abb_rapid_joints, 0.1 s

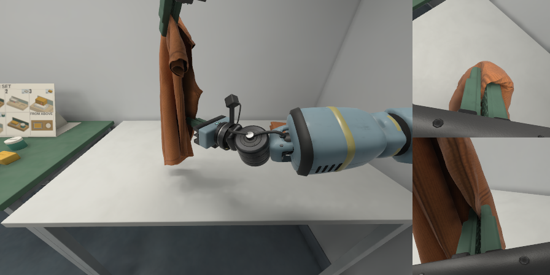R joints 145 27 -113 106 -12 -32 -58, 634 46 1032, 70 71 -3, 71 -70 0, 2. L joints 167 -3 -89 43 -106 110 69, 618 85 1258, 57 41 -71, 57 -82 -1, 4. Torso joints 288. Base. Head 0 31. Camera 240 0 1212, 85 0 -52, 0 -100 0
T_ROB_R: MoveAbsJ [145.3,26.8,-113.0,106.4,-11.8,-32.1,-58.4], vmax, fine, tool0;
T_ROB_R: g_MoveTo 2.5;
T_ROB_L: MoveAbsJ [166.8,-3.5,-89.1,42.8,-105.6,109.9,69.0], vmax, fine, tool0;
T_ROB_L: g_MoveTo 4.0;
Set_torso [288.3];
Set_base [0.0,0.0,0.0];
Set_head [0.0,31.3];

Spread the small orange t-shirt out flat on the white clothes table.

T_ROB_R: MoveAbsJ [146.6,27.4,-113.6,106.7,-10.9,-30.0,-58.7], vmax, fine, tool0;
T_ROB_R: g_MoveTo 0.4;
T_ROB_L: MoveAbsJ [166.8,-2.1,-88.6,45.0,-105.3,109.4,68.8], vmax, fine, tool0;
T_ROB_L: g_MoveTo 0.5;
